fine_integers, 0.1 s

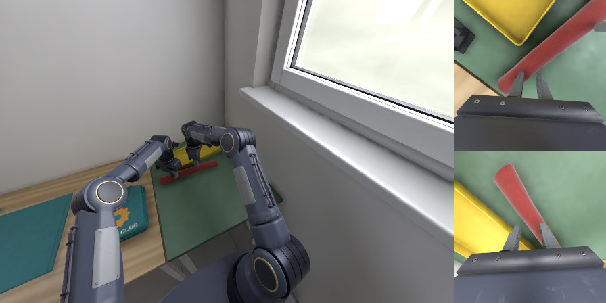R 643 -169 59, 0 0 -100, -85 52 0, 37. L 626 -26 46, 0 0 -100, -75 -67 0, 24. Base. Camera 47 -40 692, 64 -35 -68, -47 -88 0
64274,-16914,5925,15323,-27424,61,3735,62632,-2611,4649,-28675,12816,-35,2358,0,0,0

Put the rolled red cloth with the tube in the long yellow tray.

63920,-14431,5732,19317,-24774,45,5635,62623,-2632,4560,-28689,12828,-26,2354,1,-2,1
